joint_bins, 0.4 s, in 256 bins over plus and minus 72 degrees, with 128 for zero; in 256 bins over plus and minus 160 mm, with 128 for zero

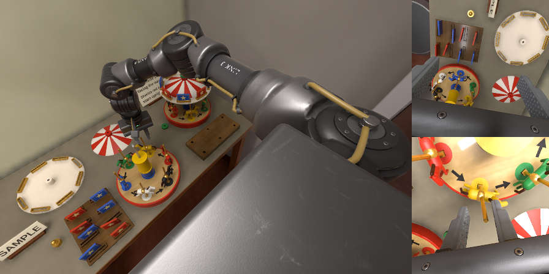R joints 87 15 -114 69 -65 7 159, 603 -188 154, 0 0 -100, 23 97 0, 32. L joints 122 15 -125 80 -70 35 -120, 600 200 422, 0 0 -100, 100 -3 0, 110. Torso joints 875. Base. Camera 103 -53 763, 43 -43 -80, -71 -71 0

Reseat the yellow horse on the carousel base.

128 128 128 128 128 128 128 0 128 128 128 128 128 128 128 255 128 128 128 128
